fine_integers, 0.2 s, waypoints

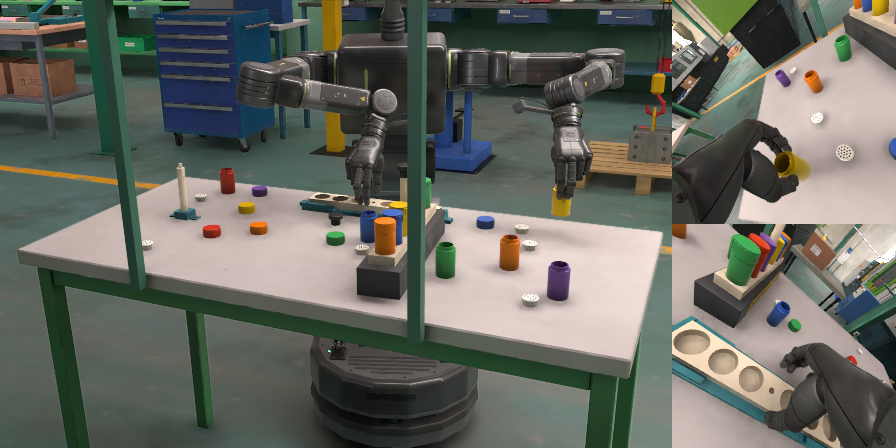R 387 -41 49, 0 0 -100, 94 -34 0, 67, tips 15 6 124, 24 88 126, 7 88 126, -10 41 62, -22 40 56. L 513 387 100, 1 0 -100, -100 -4 -1, 31, tips 15 -22 124, 24 -68 126, 6 -69 125, -10 -43 56, -22 -42 51. Base. Camera 2219 76 632, -94 -10 -34, -10 99 -3
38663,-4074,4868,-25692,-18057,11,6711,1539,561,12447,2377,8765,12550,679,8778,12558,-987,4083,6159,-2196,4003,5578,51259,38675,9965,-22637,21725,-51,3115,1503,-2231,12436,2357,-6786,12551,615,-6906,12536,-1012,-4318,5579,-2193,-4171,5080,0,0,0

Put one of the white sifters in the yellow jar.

39891,-6363,6773,-25689,-18060,12,6785,1547,574,12450,2373,8751,12549,668,8751,12560,-989,4103,6367,-2092,3978,5736,49746,34098,10688,-22580,21865,66,1691,1718,-4217,11940,2208,-5699,12266,589,-5940,12231,-1024,-4358,5561,-2100,-4041,5196,5,-8,0
